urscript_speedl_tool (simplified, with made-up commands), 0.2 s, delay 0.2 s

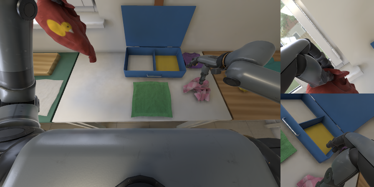R 295 397 324, 0 100 0, -27 0 96, 96, tips 17 -13 122, 29 106 123, 6 107 125, -18 107 121. L -282 133 443, -1 82 57, 1 57 -82, 1, tips 15 -36 124, 24 -53 125, 6 -55 126, -13 -47 121. Base. Head 0 63. Camera 570, 0 89 45, 100 0 0

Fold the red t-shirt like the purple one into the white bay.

right: speedl(in_tool([0.000, 0.000, 0.000, 0.00, 0.00, 0.00]), a=5)
right: rq_move(0)
right: set_thumb([0.000, 0.000, 0.000])
right: set_index([0.000, 0.000, 0.000])
right: set_middle([0.000, 0.000, 0.000])
right: set_ring([0.000, 0.000, 0.000])
left: speedl(in_tool([0.000, 0.000, 0.000, 0.00, 0.00, 0.00]), a=5)
left: rq_move(255)
left: set_thumb([0.000, 0.000, 0.000])
left: set_index([0.000, 0.000, 0.000])
left: set_middle([0.000, 0.000, 0.000])
left: set_ring([0.000, 0.000, 0.000])
set_base([0.000, 0.000, 0.00])
set_head([0.00, 0.00])
